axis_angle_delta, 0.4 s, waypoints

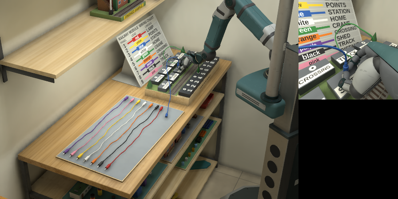R 659 124 886, 36 53 -77, 86 -51 6, 1, tips 20 35 106, 19 57 108, 6 45 63. Base. Camera -1200 1540 2102, 71 -47 -52, -55 -84 0

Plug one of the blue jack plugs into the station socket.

position: 0.1 0.1 -0.1; rotation: -0.15 0.98 0.13 0.3; gripper: 0.0; thumb: 0.0 1.5 -0.8; index: 0.3 -1.5 -0.9; middle: 0.0 -0.1 0.1
